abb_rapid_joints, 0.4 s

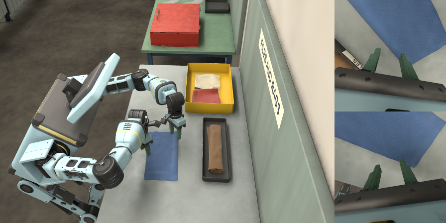R joints 142 24 -91 106 103 -93 42, 468 -65 90, 10 -3 -99, 64 -76 9, 45. L joints 135 14 -87 68 101 -94 -84, 605 53 88, 1 -10 -100, -65 76 -8, 46. Torso joints 303. Base. Camera 706 -1137 1276, -9 75 -65, 100 9 -3
T_ROB_R: MoveAbsJ [142.5,24.0,-90.6,106.5,102.6,-92.7,42.2], vmax, fine, tool0;
T_ROB_R: g_MoveTo 44.8;
T_ROB_L: MoveAbsJ [134.9,13.9,-87.2,67.6,101.0,-94.4,-84.5], vmax, fine, tool0;
T_ROB_L: g_MoveTo 45.9;
Set_torso [302.7];
Set_base [0.0,0.0,0.0];

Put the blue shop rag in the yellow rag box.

T_ROB_R: MoveAbsJ [140.8,19.6,-92.1,102.0,102.5,-91.1,57.2], vmax, fine, tool0;
T_ROB_L: MoveAbsJ [133.1,7.4,-87.2,59.8,99.5,-96.5,-101.0], vmax, fine, tool0;
